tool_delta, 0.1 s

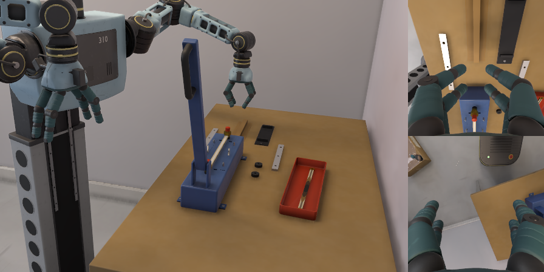R -269 335 855, 0 100 0, 57 0 82, 112, tips 19 -66 131, 19 66 131, -19 66 131, -19 -66 131. L 142 498 1527, -1 100 -3, 97 0 -26, 29, tips 19 22 131, 19 -23 131, -19 -22 131, -19 22 131. Base. Camera 640, 1 38 92, 100 -3 0

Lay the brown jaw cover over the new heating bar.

R500500500 L561501525500502500501t500500500i500500500m500500500r500500500
